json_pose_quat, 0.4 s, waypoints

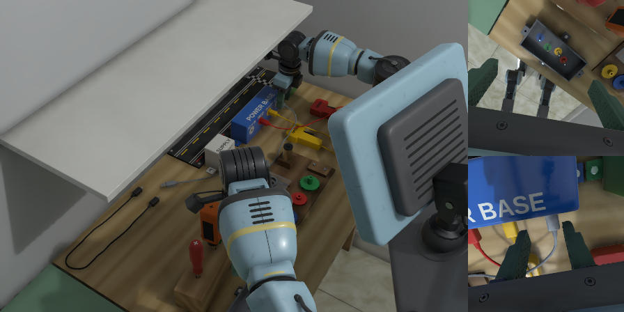R 435 -740 69, 7 -4 -100, -39 -92 1, 40. L 499 -11 277, 0 0 -100, 0 -100 0, 110. Base. Camera 446 574 1083, 8 -71 -70, -99 -11 0
{"right": {"position": [0.435, -0.740, 0.069], "rotation": [0.011, 0.979, -0.200, 0.036], "gripper": 0.040}, "left": {"position": [0.499, -0.011, 0.277], "rotation": [0.000, 1.000, 0.001, 0.000], "gripper": 0.110}, "base": [0.000, 0.000, 0.000]}

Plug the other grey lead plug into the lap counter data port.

{"right": {"position": [0.488, -0.607, 0.083], "rotation": [0.009, 0.993, -0.088, 0.072]}}
